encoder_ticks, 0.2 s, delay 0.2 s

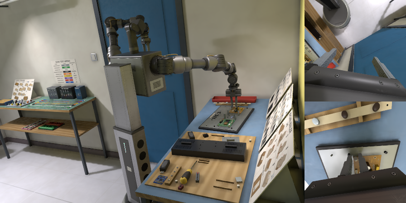R joints 83 28 -114 47 -64 13 -86, 637 -393 47, 1 0 -100, 34 -94 0, 20. L joints 157 31 -130 109 -76 51 128, 430 289 510, 0 0 -100, 44 90 0, 110. Torso joints 811. Base. Camera -1051 -1324 738, 64 71 -30, 70 -70 -15
2989,2368,749,2588,1318,2195,1068,20,3834,2404,568,3291,1181,2631,3502,110,811,0,0,2048

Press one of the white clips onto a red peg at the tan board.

2999,2376,753,2605,1309,2191,1071,20,3833,2404,568,3290,1181,2631,3501,110,812,0,0,2048
